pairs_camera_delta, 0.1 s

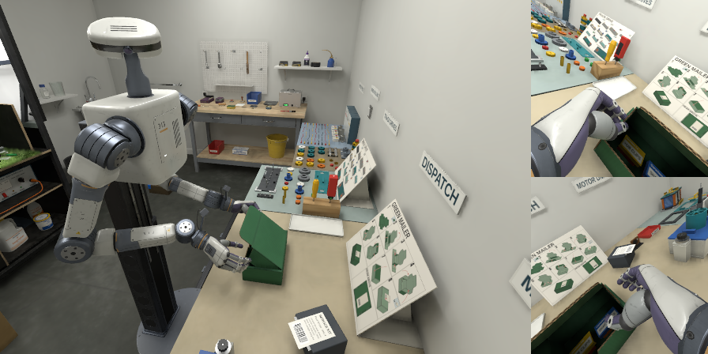R -80 278 921, 81 26 53, 39 43 -81, 66, tips 15 6 124, 21 87 125, 4 87 125, -12 88 121, -27 88 109. L -24 189 1116, 66 70 -29, -66 35 -66, 1, tips 16 -37 125, 22 -54 126, 4 -51 125, -13 -50 121, -27 -49 109. Base. Camera 812, 1 -88 -47

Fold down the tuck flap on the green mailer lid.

R: position x=-4 y=-4 z=-27 rotation rx=-1.9 ry=-6.0 rz=+0.6 thumb thumb_x=+0 thumb_y=+0 thumb_z=+0 index index_x=+0 index_y=+0 index_z=+0 middle middle_x=+0 middle_y=+0 middle_z=+0 ring ring_x=+0 ring_y=-1 ring_z=+0 little little_x=+0 little_y=+1 little_z=+0 | L: position x=+0 y=+1 z=+0 rotation rx=+0.1 ry=+0.1 rz=+0.3 grip=-1 thumb thumb_x=-1 thumb_y=-15 thumb_z=-5 index index_x=-2 index_y=+8 index_z=-3 middle middle_x=+0 middle_y=+3 middle_z=-1 ring ring_x=+0 ring_y=+0 ring_z=+0 little little_x=-1 little_y=-1 little_z=+0 | base forward=+0 left=+0 turn_left=+0.0
